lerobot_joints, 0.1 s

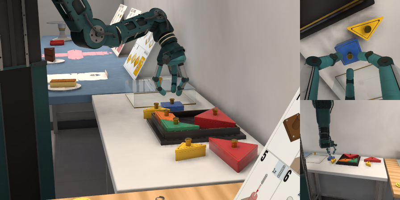R joints -85 23 79 -39 -95 -103, 188 434 77, 0 0 -100, -100 -4 0, 40, tips 0 -28 153, 25 14 152, -25 14 152. Torso joints 811. Base. Camera 1312 -770 439, -70 68 -23, 70 71 -2
{"j1.pos": -84.9, "j2.pos": 23.5, "j3.pos": 79.0, "j4.pos": -39.5, "j5.pos": -94.6, "j6.pos": -103.4, "grip.pos": 27, "thumb_x.pos": 0.0, "thumb_y.pos": -28.3, "thumb_z.pos": 152.6, "index_x.pos": 24.7, "index_y.pos": 14.3, "index_z.pos": 152.4, "middle_x.pos": -24.8, "middle_y.pos": 14.3, "middle_z.pos": 152.5, "t1.pos": 811.4, "forward.pos": 0.0, "left.pos": 0.0, "turn_left.pos": 0.0}

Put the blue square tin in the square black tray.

{"j1.pos": -84.8, "j2.pos": 23.4, "j3.pos": 77.7, "j4.pos": -39.5, "j5.pos": -93.9, "j6.pos": -102.2, "grip.pos": 25, "thumb_x.pos": 0.0, "thumb_y.pos": -25.3, "thumb_z.pos": 152.6, "index_x.pos": 22.7, "index_y.pos": 13.2, "index_z.pos": 152.4, "middle_x.pos": -22.8, "middle_y.pos": 13.3, "middle_z.pos": 152.5, "t1.pos": 811.4, "forward.pos": -0.2, "left.pos": 0.0, "turn_left.pos": 0.0}
